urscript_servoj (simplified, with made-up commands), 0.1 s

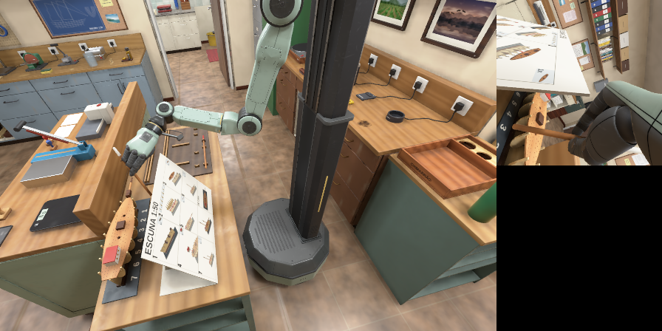R joints 18 11 94 63 -72 -102, 670 19 226, 65 19 -73, 21 89 41, 0, tips 19 44 149, 22 66 150, 8 55 76, -14 52 68. Torso joints 782. Base. Camera 373 736 796, -15 -72 -68, -96 27 -7
servoj([0.3167, 0.1839, 1.6457, 1.1016, -1.2619, -1.7719])
rq_move(255)
set_thumb([0.019, 0.044, 0.149])
set_index([0.022, 0.066, 0.150])
set_middle([0.008, 0.055, 0.076])
set_ring([-0.014, 0.052, 0.068])
set_torso([0.782])
set_base([0.000, 0.000, 0.0000])

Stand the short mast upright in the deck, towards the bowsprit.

servoj([0.2357, 0.2546, 1.5544, 1.1294, -1.2395, -1.9996])
rq_move(254)
set_thumb([0.023, 0.059, 0.144])
set_index([0.025, 0.052, 0.145])
set_middle([0.008, 0.054, 0.076])
